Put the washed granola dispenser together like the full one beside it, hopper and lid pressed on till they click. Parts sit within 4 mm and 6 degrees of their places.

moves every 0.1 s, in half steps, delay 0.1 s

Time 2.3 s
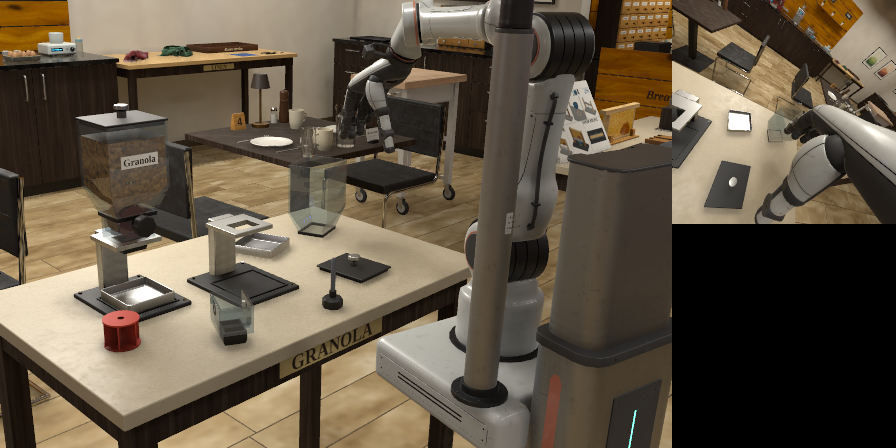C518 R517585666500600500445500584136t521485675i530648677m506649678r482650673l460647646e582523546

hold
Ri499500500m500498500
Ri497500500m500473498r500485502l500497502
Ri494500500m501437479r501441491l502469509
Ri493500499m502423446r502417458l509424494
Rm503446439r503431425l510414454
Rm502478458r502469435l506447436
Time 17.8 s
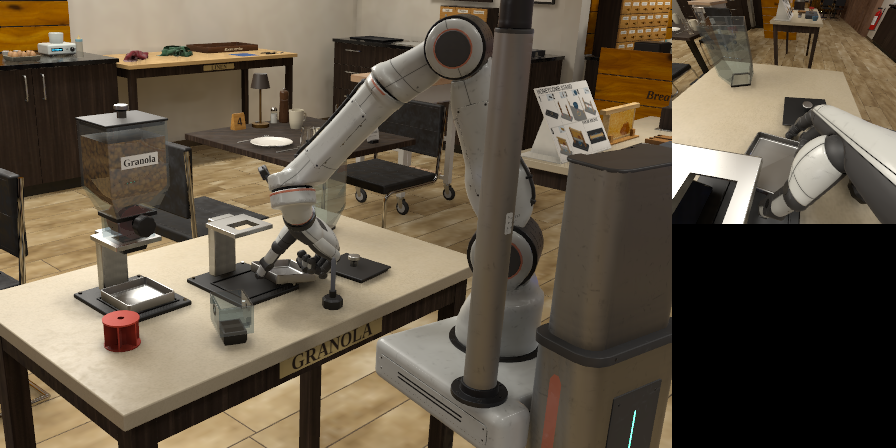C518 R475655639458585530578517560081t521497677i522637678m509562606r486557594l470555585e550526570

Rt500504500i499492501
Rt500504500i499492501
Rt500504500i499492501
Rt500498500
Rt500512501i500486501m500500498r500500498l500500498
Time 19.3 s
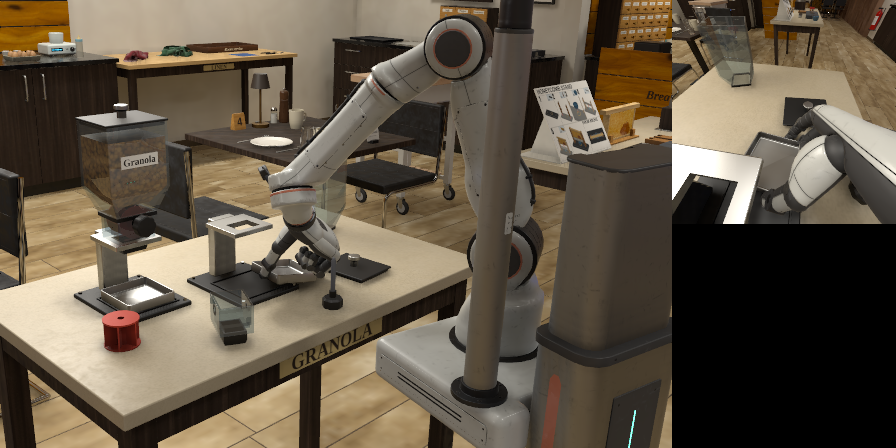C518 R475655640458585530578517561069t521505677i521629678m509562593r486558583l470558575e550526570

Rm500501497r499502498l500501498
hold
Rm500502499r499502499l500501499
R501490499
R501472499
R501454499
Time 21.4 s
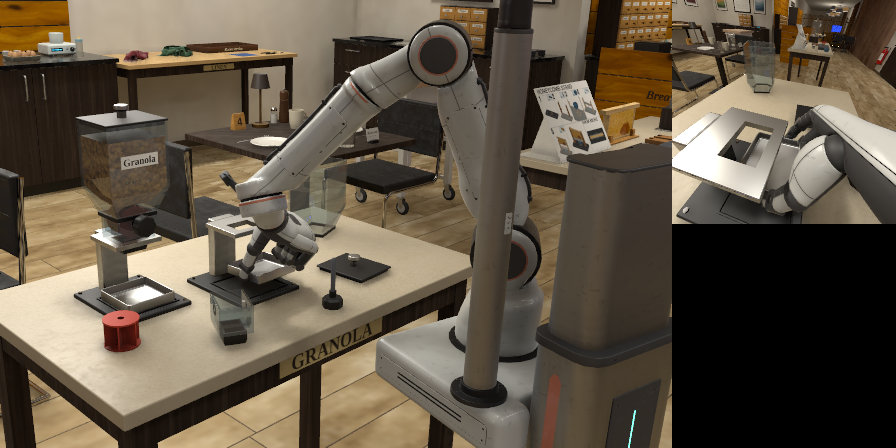C518 R462650631465587536571499571070t520505677i522629678m509564589r486561579l469560572e542529567

R474504472
R488500484
R497498494
hold
hold
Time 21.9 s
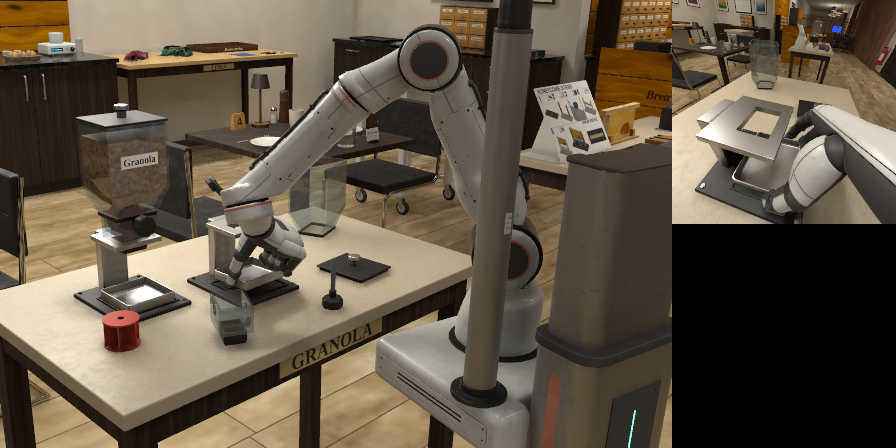C518 R458651626465587535570499571070t520505677i522629678m509564589r486561579l469560572e538531566

R501500499500500503500
R503502497498500504500
R504502496497502506500
R506502497497502506500
R504504499498500504500
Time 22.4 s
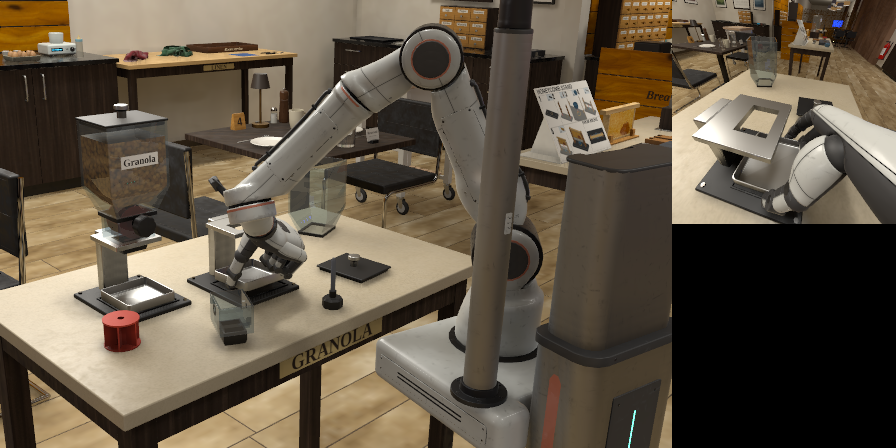C518 R458652625463586534571503571070t520505677i522629678m509564589r486561579l469560572e539530566

R503508500t503539497
R503510500
R501510499
hold
hold
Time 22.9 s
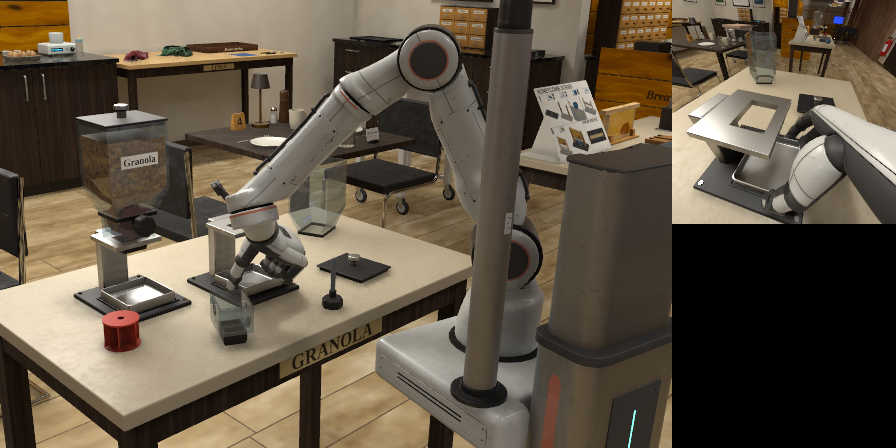C518 R458654625462586534571504571070t521505677i522629678m509564589r486561579l469560572e538531566

hold
R503498500t502520500i500480500
Rt500501500i500500501
Rt500499500i500501500
Rt500499500i501501500
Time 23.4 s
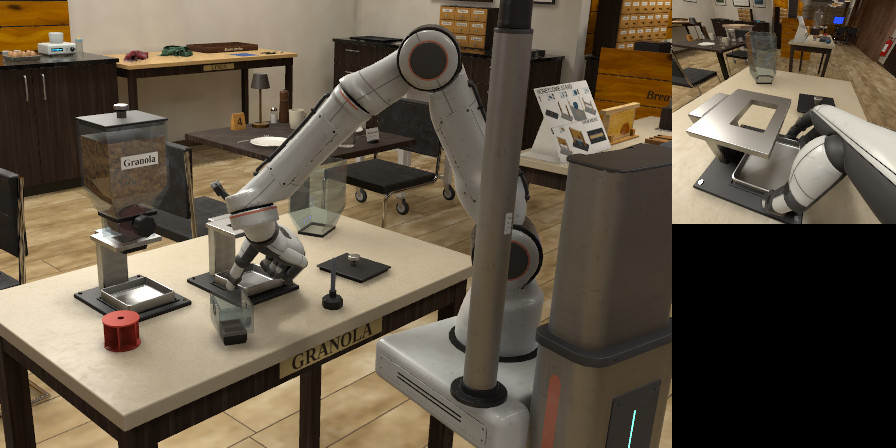C518 R458654625462586534571504571073t521504677i522631678m509564589r486561579l469560572e538531566

Rt500498500i500501500
Rt500498500i500502500
Rt500493500i499507500m500499506r500498505l501498504
Ri499506500m500499508l500498504
Rt501496500m500500508r500496506l501497508
Rt501499500m500500508r500499507l500499505
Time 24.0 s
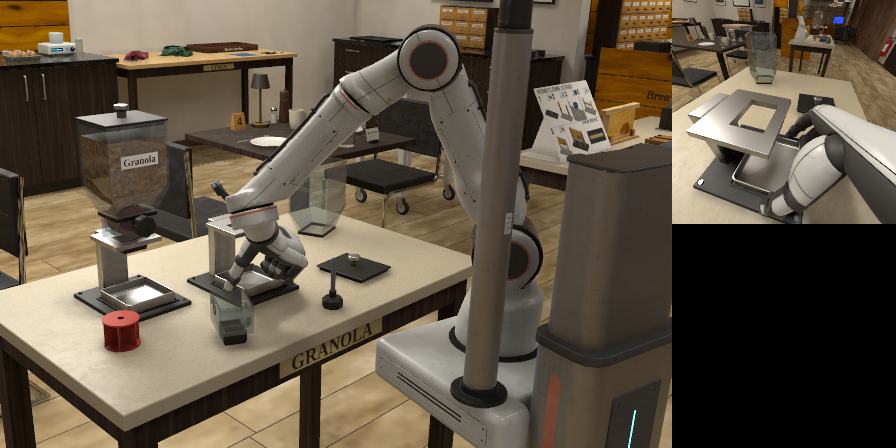C518 R458654625461586534571504571083t520496677i522638678m509563595r486559583l469558575e538531566

Rm500499507r500499506l500500505
Rm500499506r500500506l501500502
Rr500500503l501500502
Rr500500503l501500502
Rl500500502
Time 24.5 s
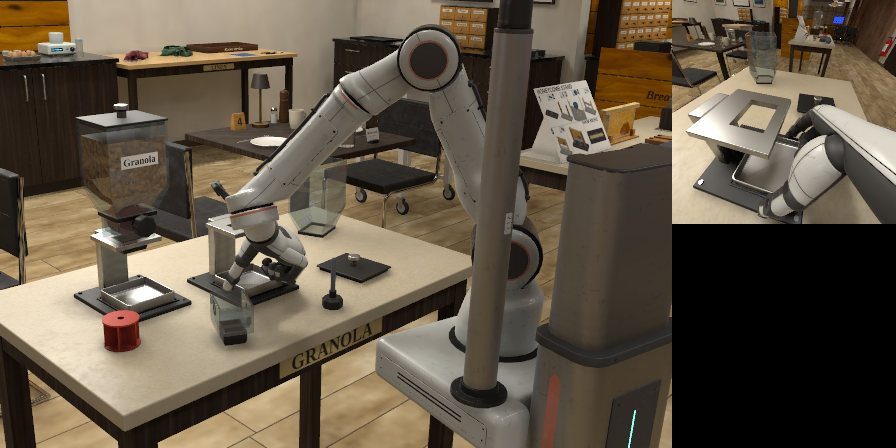C518 R458654625461586534571504571084t521495677i521639678m509562605r486557593l469557583e538531566

Rl500499502
hold
R509496495l501499501
R520490484
R531484474
R538478467
R538464462500498497500t500505500i500495500
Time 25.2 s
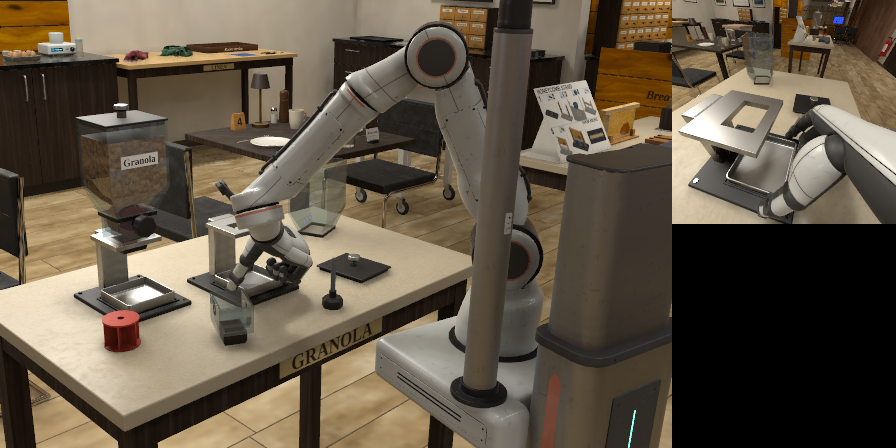C518 R461653622461586534570504571084t521495677i521639678m509562605r486557594l470555585e541529565

R536440453500490494500t500510500i500490500
R520416448498480489500t500511500i500490500
R499396449496468484500t500502500i500498500
R482394448495460480500t500514500i500486500m500500497r500501497l500500497
R475406444495454477500t500503500i500497500m499500500r500501500l501500500
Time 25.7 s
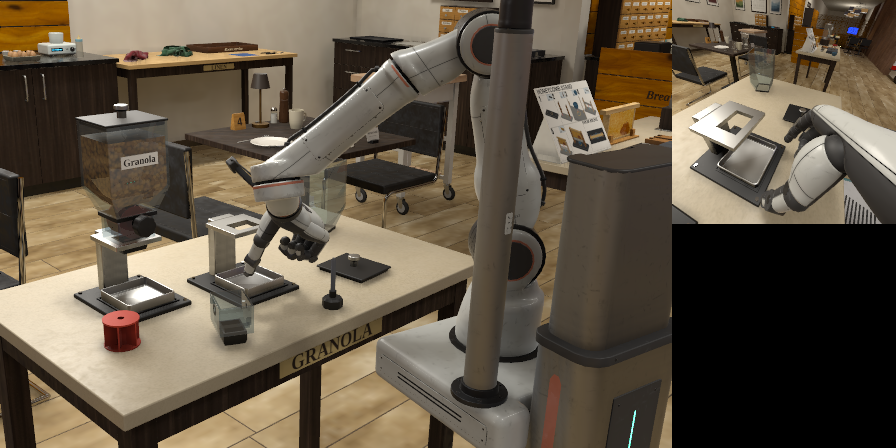C518 R468635609463589528559500580069t521505677i521629678m509562605r486557594l470555585e562523561

R471438439497450476500r500500501l500500501
R470478435497448476500m500500502
R470510435495448474500
R470522435495448474500
R471528434495448477500
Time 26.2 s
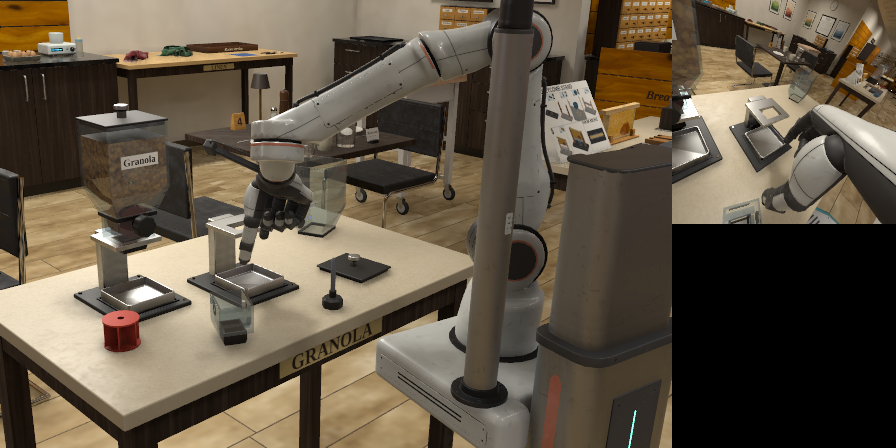C518 R461623591476597511517493598064t521508677i521625678m509562605r486557594l470555585e569522560

R473528435495448477500
R475526441495454480500
R478520452495462483500
R484516465496470487500
R490512474496478493500
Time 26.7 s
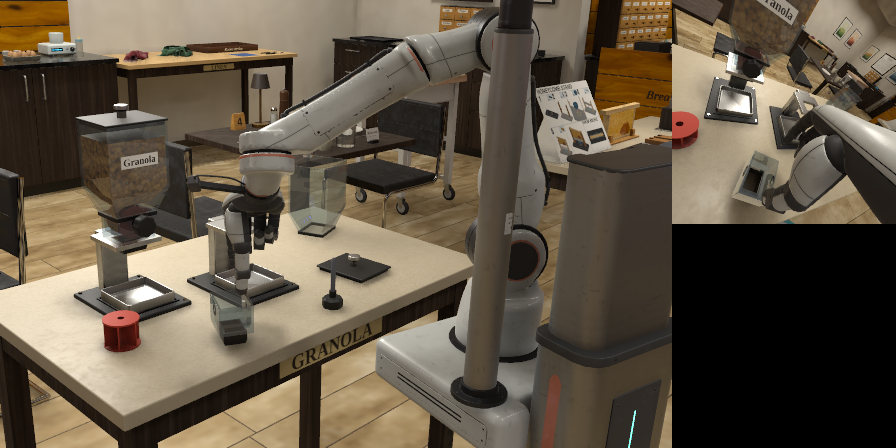C518 R455630574495600502473497596064t521508677i521626678m509562605r486557594l470555585e564523558

R494506484496486496500
hold
R500498500
hold
hold
